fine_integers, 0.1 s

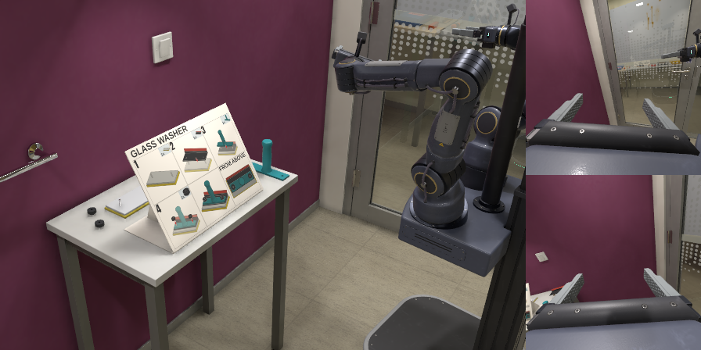R 300 -384 1232, 100 3 -7, 2 -99 -15, 110. L 391 111 1233, 44 -90 -7, -88 -41 -25, 110. Base. Camera -473 1522 1741, 57 -66 -49, -75 -66 1
29955,-38436,123202,-22067,1260,-20528,11000,39098,11144,123316,15158,-12382,16599,11000,0,0,0

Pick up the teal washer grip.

30107,-38155,123230,-22075,1242,-20532,11000,39271,11417,123196,15166,-12363,16598,11000,1500,4459,673
